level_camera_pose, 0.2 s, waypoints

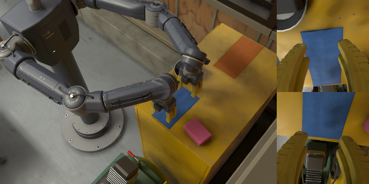R 30 1169 556, -1 100 0, 75 1 -66, 58. L 152 1170 679, 0 100 0, 72 0 -69, 57. Camera 1237, -6 87 50, 100 7 0
R508792389499600500575501434058 L538792420500600500572500431057

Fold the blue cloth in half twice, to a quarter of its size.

R509792389500600500572500430057 L538792420500600500572500431056
